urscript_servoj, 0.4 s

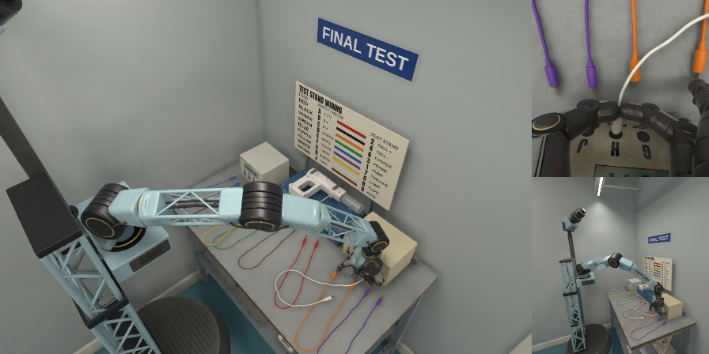R joints 54 73 25 64 -30 47 -119, 712 -553 35, 5 0 -100, -7 100 0, 0, tips 0 -13 159, 30 95 176, 0 8 161, -30 94 177. Torso joints 630. Camera -33 -911 1326, 45 56 -69, 76 -65 -4
servoj([0.9373, 1.2684, 0.4388, 1.1185, -0.5280, 0.8204, -2.0733])
rq_move(255)
set_thumb([0.000, -0.013, 0.159])
set_index([0.030, 0.095, 0.176])
set_middle([0.000, 0.008, 0.161])
set_ring([-0.030, 0.094, 0.177])
set_torso([0.630])

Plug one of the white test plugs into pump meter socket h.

servoj([0.9320, 1.2671, 0.4324, 1.1180, -0.5275, 0.8230, -2.0639])
set_thumb([0.000, -0.007, 0.155])
set_middle([0.000, -0.001, 0.155])
